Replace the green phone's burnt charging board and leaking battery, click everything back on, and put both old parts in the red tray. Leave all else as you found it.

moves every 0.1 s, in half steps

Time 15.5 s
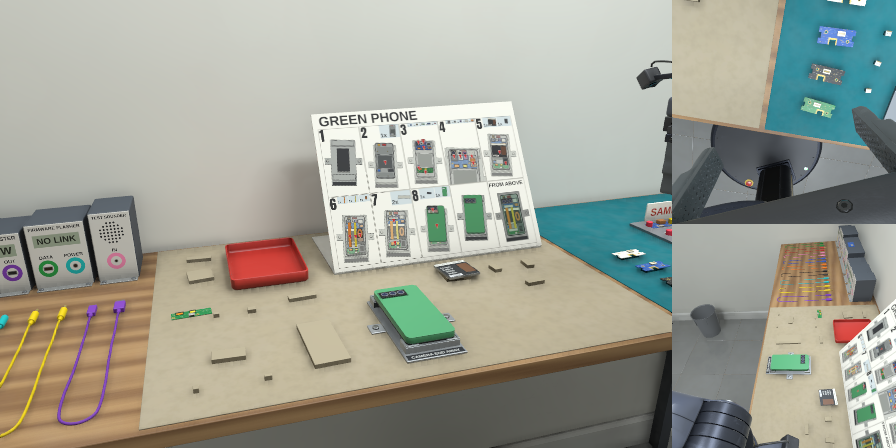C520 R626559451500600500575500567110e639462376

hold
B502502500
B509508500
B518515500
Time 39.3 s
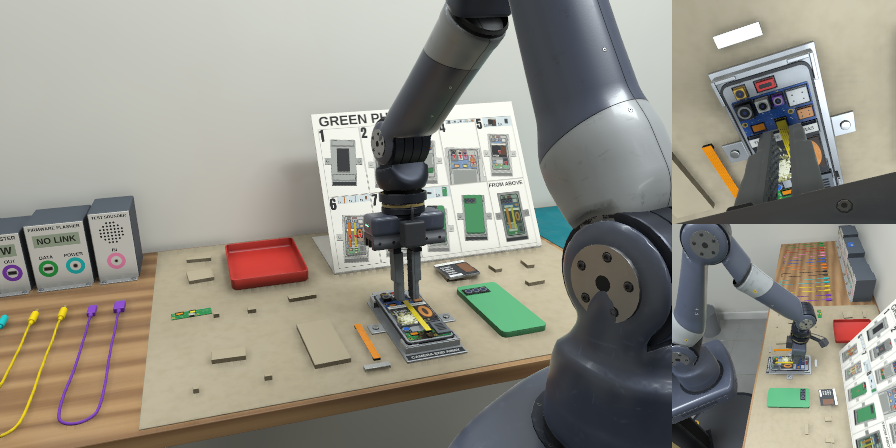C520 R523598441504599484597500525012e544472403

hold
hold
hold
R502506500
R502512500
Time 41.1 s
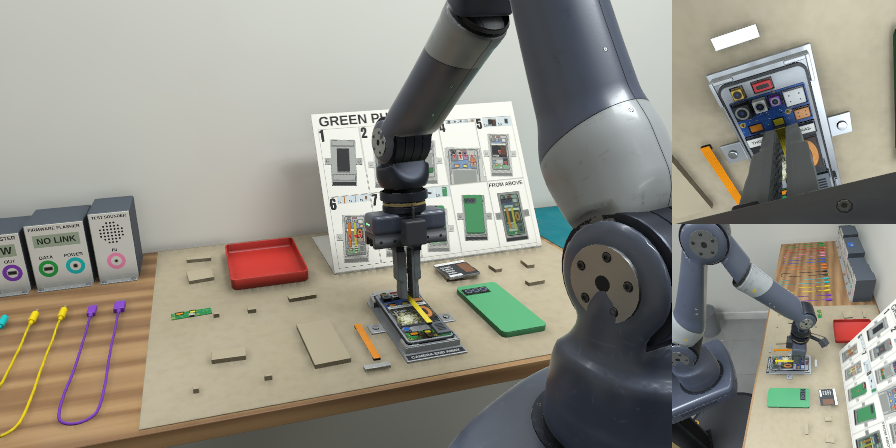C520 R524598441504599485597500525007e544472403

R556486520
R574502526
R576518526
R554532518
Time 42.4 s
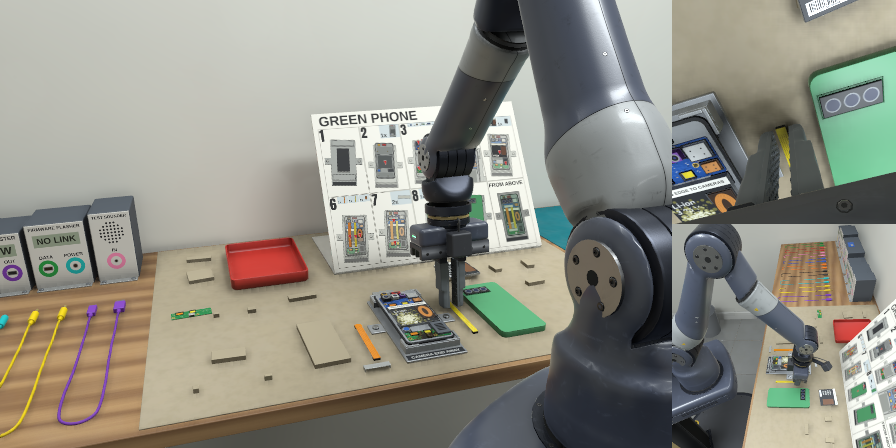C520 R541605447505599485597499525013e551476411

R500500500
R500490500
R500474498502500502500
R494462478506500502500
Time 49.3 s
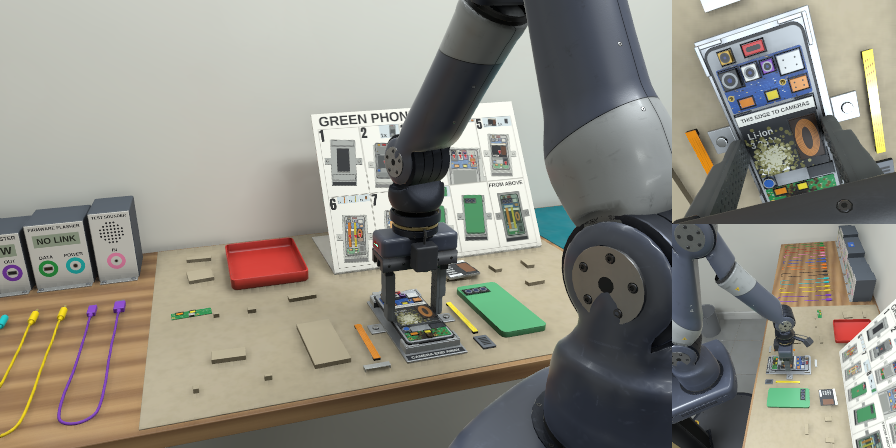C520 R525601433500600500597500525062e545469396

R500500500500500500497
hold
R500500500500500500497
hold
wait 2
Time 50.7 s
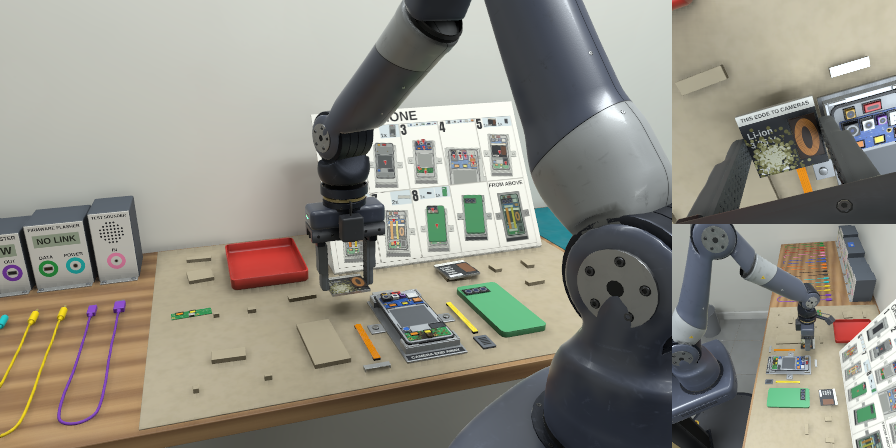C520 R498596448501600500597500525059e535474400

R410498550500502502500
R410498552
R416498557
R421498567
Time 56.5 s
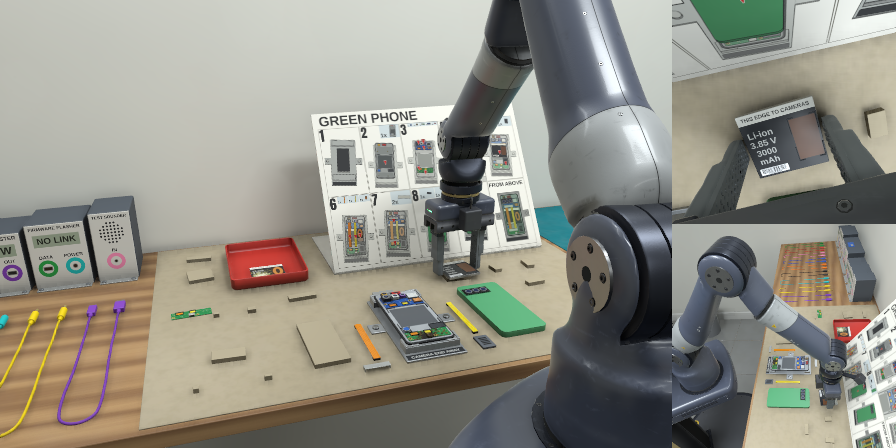C520 R550604477500600500594500533063e557482420

hold
R500500498500500500497
hold
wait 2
R500484498
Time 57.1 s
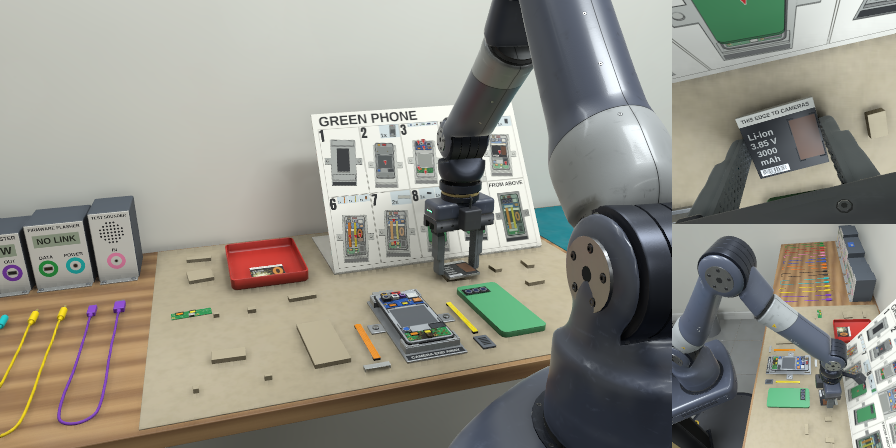C520 R550604477500600500594500533059e557482420

R497468492
R485460469500502500500
R471462444500504500500
R460476427500504500500
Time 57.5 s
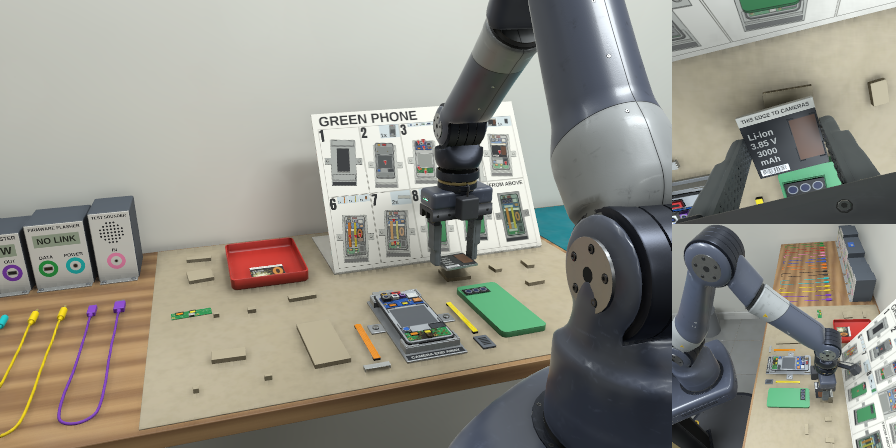C520 R546597471500600500595500531059e556476413

R455494419500504500500
R451500412500504500500
R453500414500504500500
R453498414498504500500
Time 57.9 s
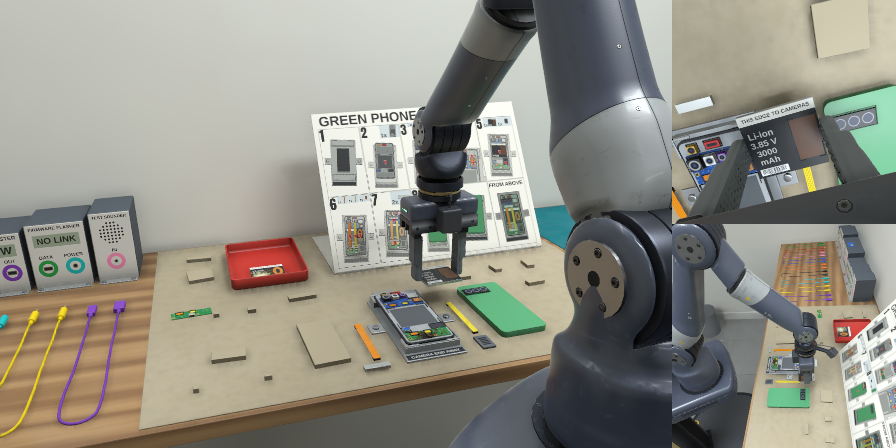C520 R535596453501600501596499528059e551470402

R455500417498504502500
R458504423500504502500
R462510433500504500500
R478516458
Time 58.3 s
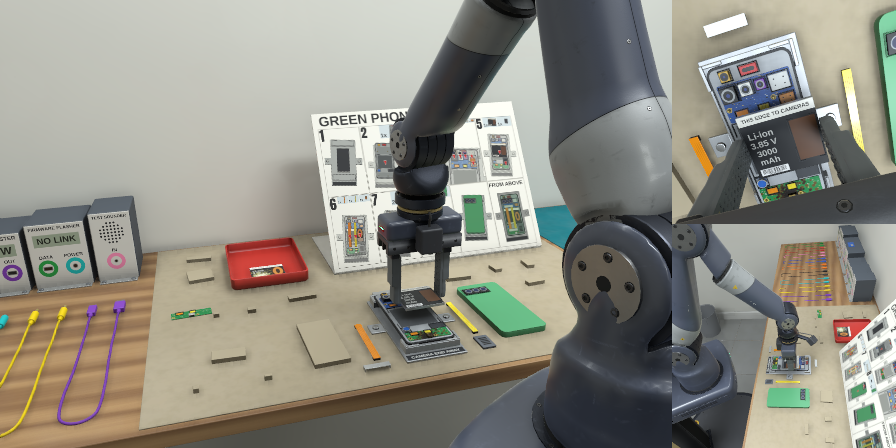C520 R526597436501600501597499525059e547467394

R490520481
R498514494
hold
hold
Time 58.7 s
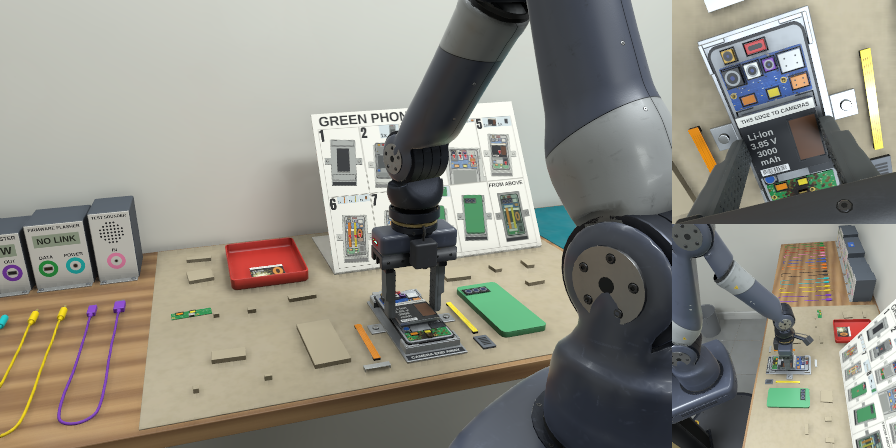C520 R524600433501600500597499525059e545468395

hold
R502502502
R502506502
hold
R500504500498502500500
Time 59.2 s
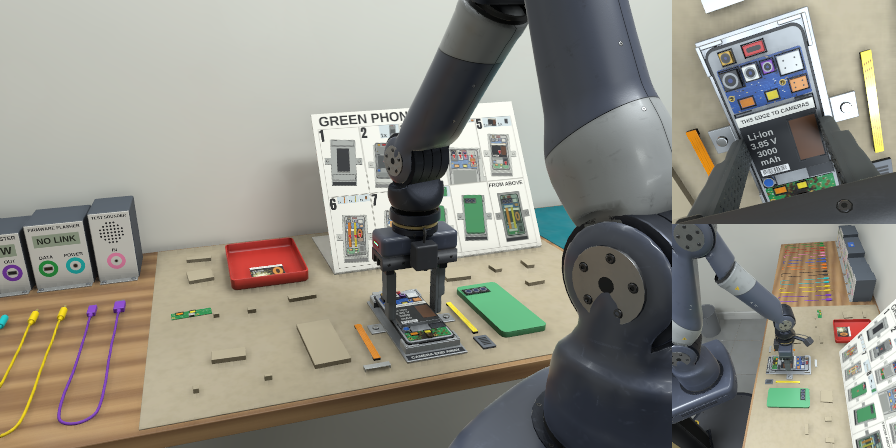C520 R525601433500600500597500525059e545468396

hold
R502500500500500500500
hold
hold
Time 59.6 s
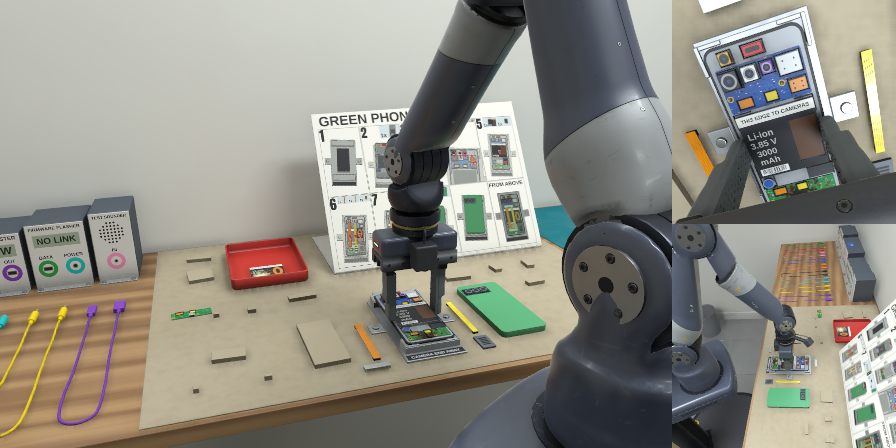C520 R525601433500600500597500525059e545469396

R500500500500500500507
hold
hold
hold
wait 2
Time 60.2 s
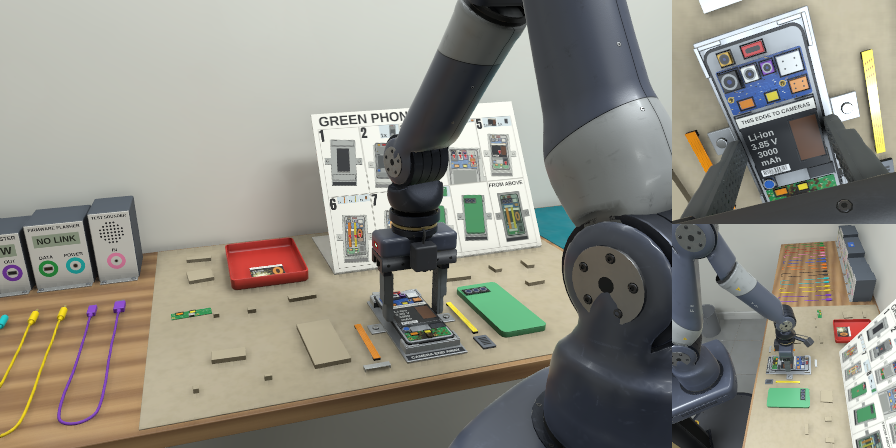C520 R524601434501600499597500525066e545469396

R502486498
R503476492
R510476469
R516478447500500500460
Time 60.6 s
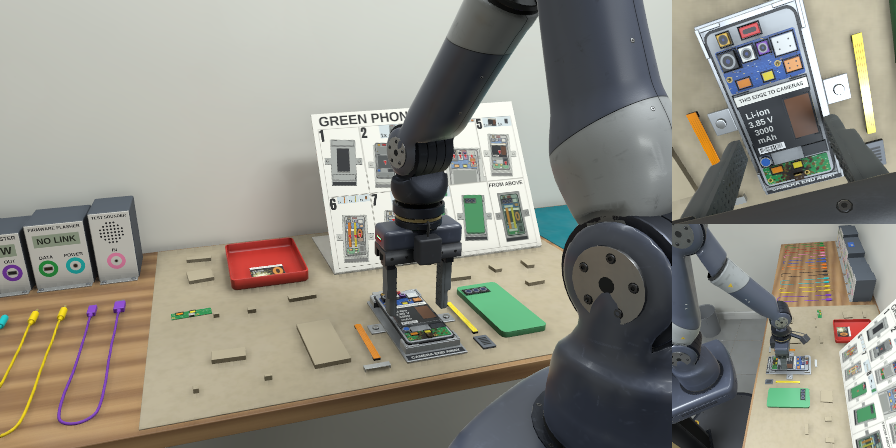C520 R526597429501600500597500525065e547466392

R519488434500500502460
R519500432500500502460
R514510451500500500462
R510514471
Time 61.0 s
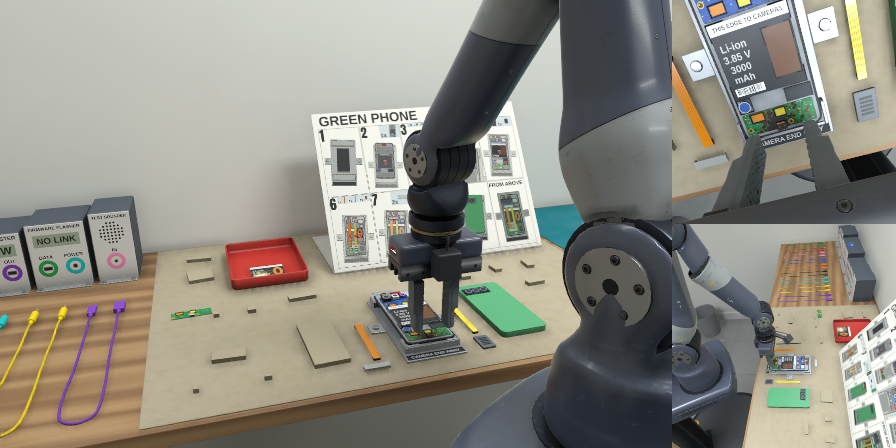C520 R529597417500600500597500525029e550463384

R505510488
hold
R500500500
hold
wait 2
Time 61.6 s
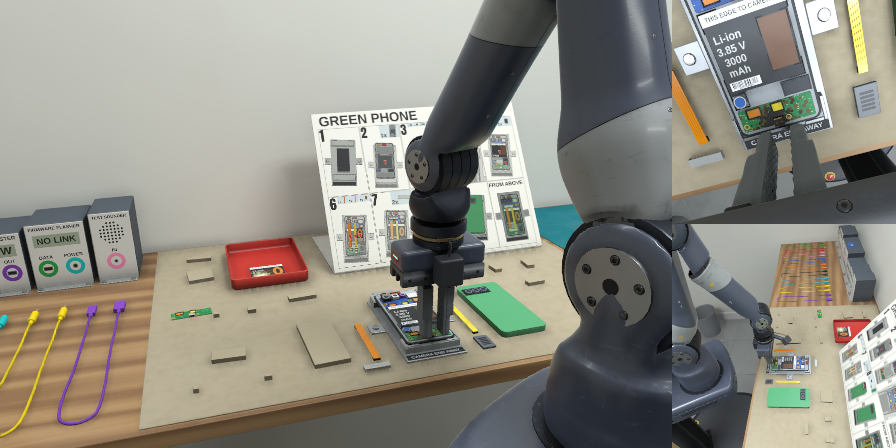C520 R529598416500600500597500525014e549463384

R500508500
R500514502
R500512502
R502508500
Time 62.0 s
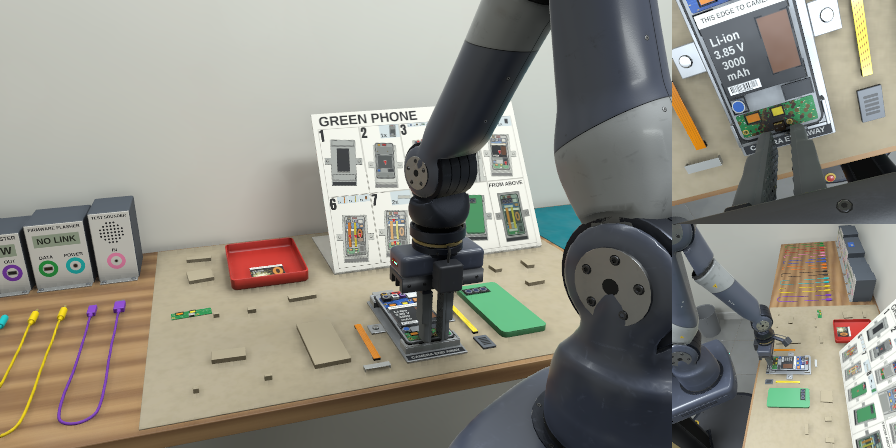C520 R529601416500600500597500525014e548464386

hold
hold
R500500500500500500497
hold
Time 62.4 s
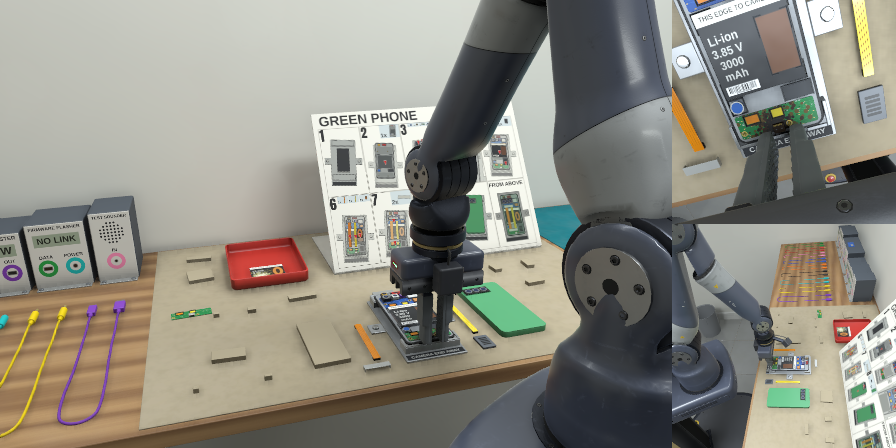C520 R529601416500600500597500525011e548465387

R500500500500500500497
R500498500500500500497
hold
R502500500
hold
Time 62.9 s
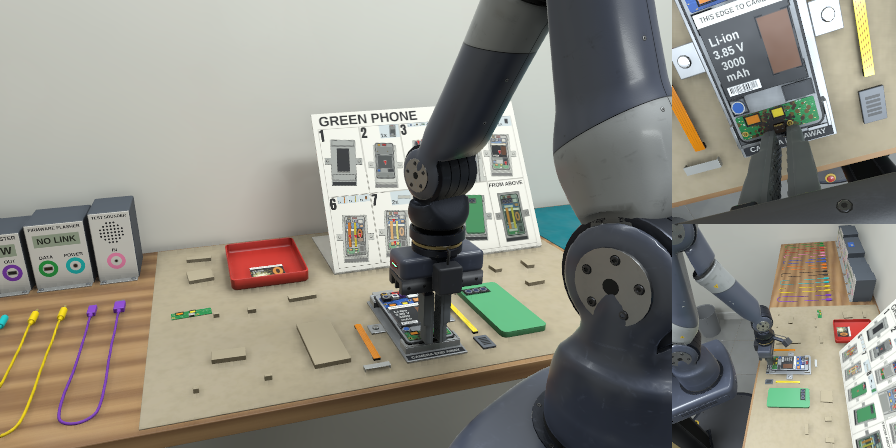C520 R529601416500600500597500525008e548465387

R502500500500500500497
hold
hold
R500490500
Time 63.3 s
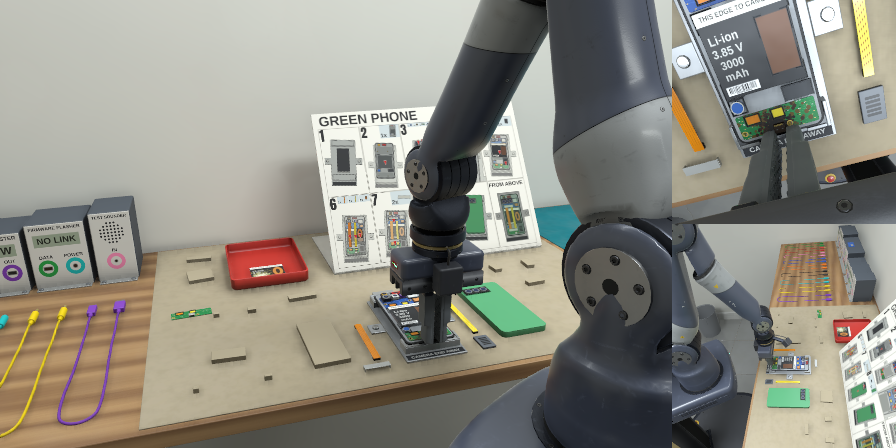C520 R529601416500600500597500525008e548465387

R496478502
R477472518
R457474538
R440484551
